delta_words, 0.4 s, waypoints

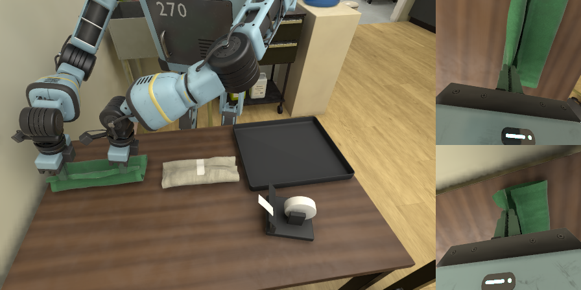R -475 558 443, -21 98 -2, -11 -1 99, 4. L -299 556 465, -22 97 -3, -10 1 100, 3. Base. Camera 623, -1 70 71, 100 2 0

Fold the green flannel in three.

R left 7 down 18 away 61 tipaway 0 close 2 L left 8 down 16 away 62 tipaway 0 close 1 B500500500
